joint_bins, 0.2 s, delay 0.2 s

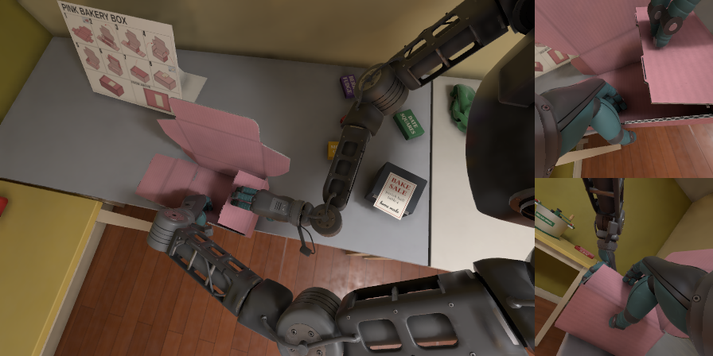R joints 40 -15 -89 68 -38 -86 94, 496 217 875, 65 -2 -76, 76 -3 65, 77, tips 15 1 124, 21 92 125, 4 93 125, -12 93 122. L joints 56 34 -63 54 86 -66 -59, 625 271 803, -9 19 -98, -34 92 21, 49, tips 15 -14 124, 21 -76 125, 4 -79 124, -12 -74 122. Torso joints 608. Base. Camera 349 318 1545, 17 -28 -95, -95 -29 -9

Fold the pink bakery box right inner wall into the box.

131 128 136 130 152 131 119 138 128 133 128 128 123 128 128 123 128 128 123 128 128 128 128 127 128 128 127 132 128 128 128 128 128 128 128 128 128 128 128 128 129 128 128 128
